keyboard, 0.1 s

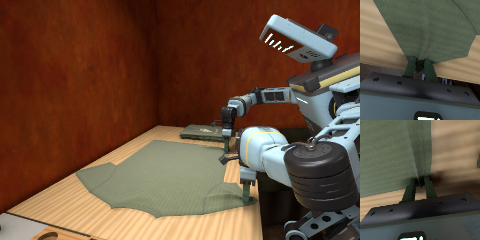R 268 413 1121, 0 100 0, 30 0 95, 23. L 230 412 645, 0 100 0, 30 0 95, 23. Base. Camera 427, 0 21 98, 100 -1 0

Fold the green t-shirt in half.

R> s1 x6 L> x5
